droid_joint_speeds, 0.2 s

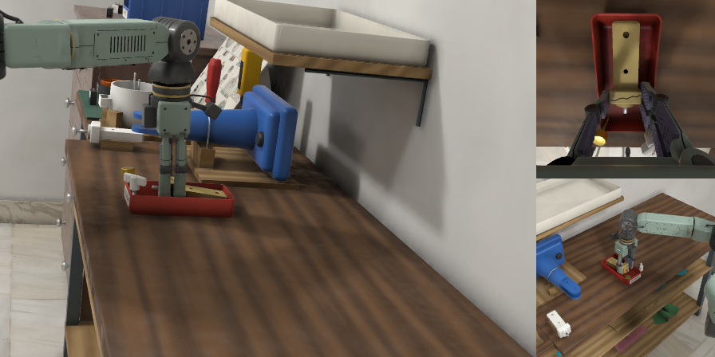R joints 53 97 -88 98 -85 87 37, 767 -28 48, 8 1 -100, 14 -99 0, 45. Torso joints 617. Camera 687 -1440 471, 17 95 -27, 98 -14 13

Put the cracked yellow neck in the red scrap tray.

[0.00, -0.03, -0.04, 0.00, -0.04, -0.03, 0.00, 0.70, 0.000]
